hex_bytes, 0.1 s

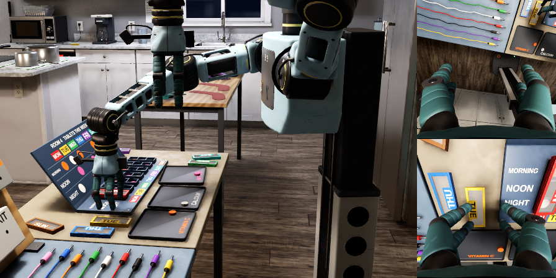R -271 513 1258, 1 100 1, 13 -1 99, 47, tips 19 -32 131, 19 32 131, -19 32 131, -19 -32 131. L -77 172 961, 0 100 0, -4 0 100, 112, tips 19 66 131, 19 -66 131, -19 -66 131, -19 66 131. Base. Camera 572, 0 26 96, 100 1 0

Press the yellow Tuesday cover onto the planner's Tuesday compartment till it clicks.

7F37CE82B800800800949800800800800800800800800800800800800800800800800800800000800800800800800800800800800800800800800800800
